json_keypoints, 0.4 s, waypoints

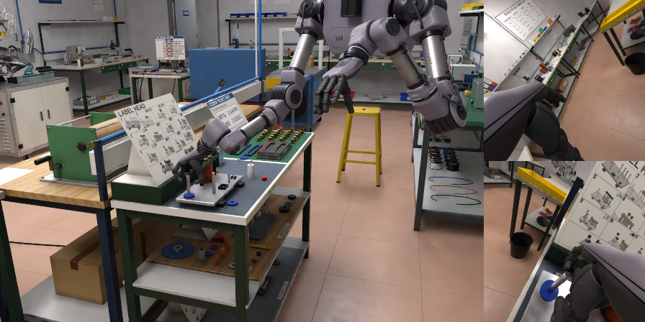R 588 -291 877, 7 4 -100, 39 -92 -1, 31, tips 16 15 108, 24 78 110, 5 44 74, -11 40 66, -27 38 59. L 438 231 1196, 13 16 -98, -99 11 -12, 96, tips 15 12 123, 26 -105 124, 5 -106 125, -16 -106 122, -40 -102 103. Base. Camera 1345 1000 1424, -58 -76 -30, -79 62 -2
{"right": {"points": [578.8, -295.9, 996.4, 577.6, -267.9, 877.0, 597.5, -314.5, 876.6], "thumb": [15.7, 15.0, 108.3], "index": [23.7, 77.5, 109.9], "middle": [5.0, 43.8, 73.9], "ring": [-11.3, 40.0, 66.2], "little": [-27.1, 37.9, 59.1]}, "left": {"points": [422.1, 211.4, 1312.9, 380.8, 237.0, 1188.8, 495.3, 224.5, 1202.3], "thumb": [15.0, 12.0, 123.1], "index": [25.9, -105.4, 124.4], "middle": [5.0, -106.2, 125.3], "ring": [-16.1, -106.3, 121.7], "little": [-39.7, -102.0, 103.2]}, "base": [0.0, 0.0, 0.000]}

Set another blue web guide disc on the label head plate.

{"right": {"points": [497.1, -397.4, 1079.5, 488.3, -370.4, 960.0, 520.2, -411.5, 959.7], "thumb": [15.6, 14.4, 110.0], "index": [23.7, 78.5, 110.8], "middle": [5.0, 43.8, 74.0], "ring": [-11.5, 39.9, 65.6], "little": [-27.1, 37.9, 59.2]}, "left": {"points": [422.1, 211.2, 1312.9, 380.9, 236.7, 1188.8, 495.4, 224.3, 1202.4]}, "base": [0.3, -0.1, 0.000]}
